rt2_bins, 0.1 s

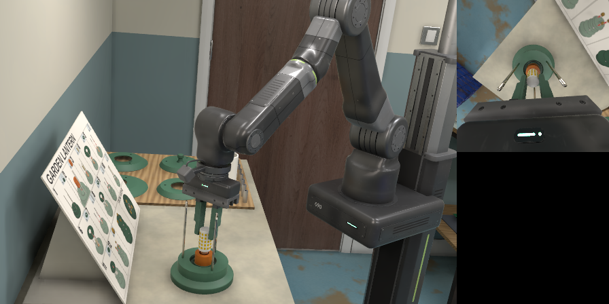R 639 66 930, 6 3 -100, 39 -92 0, 24. Base. Camera 1223 917 1478, -56 -76 -34, -82 56 9

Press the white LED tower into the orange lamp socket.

0 128 128 127 128 128 128 255 128 128 128
